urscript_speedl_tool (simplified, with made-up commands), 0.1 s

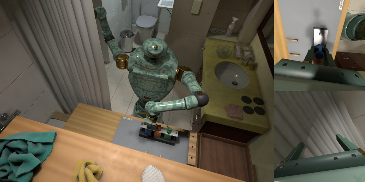R -401 539 1093, -70 -14 -70, -70 35 63, 110. L 107 1052 578, -1 100 0, 41 0 91, 32. Base. Camera 1213, 1 76 65, 100 -2 0

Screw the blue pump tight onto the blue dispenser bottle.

right: speedl(in_tool([0.000, 0.000, 0.000, 0.00, 0.00, 0.00]), a=5)
right: rq_move(0)
left: speedl(in_tool([-0.001, 0.001, 0.004, 0.00, 0.00, 2.04]), a=5)
left: rq_move(192)
set_base([0.000, 0.000, 0.00])
